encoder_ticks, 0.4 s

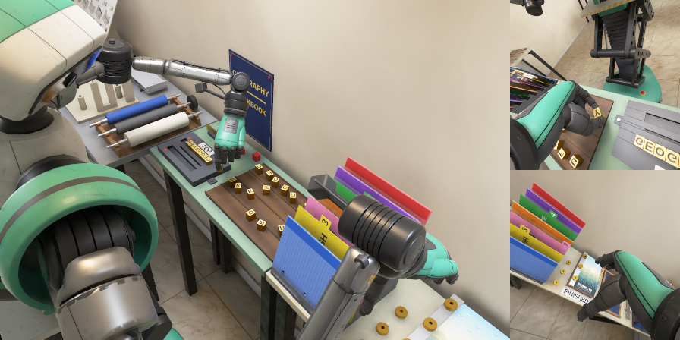R joints -7 64 53 120 75 -97 8, 380 -459 1093, 0 0 -100, 100 0 0, 96, tips 15 -12 123, 21 106 124, 4 106 125, -13 107 122, -28 104 102. L joints 88 38 -95 77 122 -90 -92, 449 148 882, -13 11 -99, 66 75 0, 6, tips 15 -32 124, 16 -62 125, 6 -45 63, -10 -42 56, -22 -42 51. Torso joints 255. Base. Camera 24 -621 1585, 44 63 -64, 82 -58 0
1964,2774,2649,3413,2906,943,2143,96,15,-12,123,21,106,124,4,106,125,-13,107,122,-28,104,102,3051,2481,973,2925,3441,1022,1002,6,15,-32,124,16,-62,125,6,-45,63,-10,-42,56,-22,-42,51,255,0,0,2048

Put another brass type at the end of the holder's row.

1963,2773,2648,3414,2905,944,2143,96,15,-12,123,21,106,124,4,106,125,-13,107,122,-28,104,102,3079,2535,928,2862,3341,825,632,0,16,-46,120,18,-49,121,6,-45,62,-11,-43,56,-22,-42,51,255,0,0,2048
